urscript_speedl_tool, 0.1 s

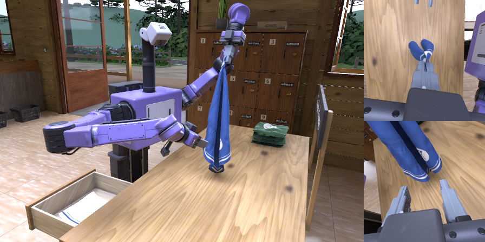R 72 351 913, 53 46 71, 69 25 -68, 50. L 194 62 1116, -23 93 -30, -79 0 61, 2. Base. Camera 1414, 1 29 96, 100 -2 0

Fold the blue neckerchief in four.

speedl(in_tool([-0.053, -0.003, 0.032, 0.02, 0.31, -0.67]), a=5) # right
rq_move(119) # right
speedl(in_tool([0.000, 0.000, 0.000, 0.00, 0.00, 0.00]), a=5) # left
rq_move(255) # left
set_base([0.000, 0.000, 0.00])
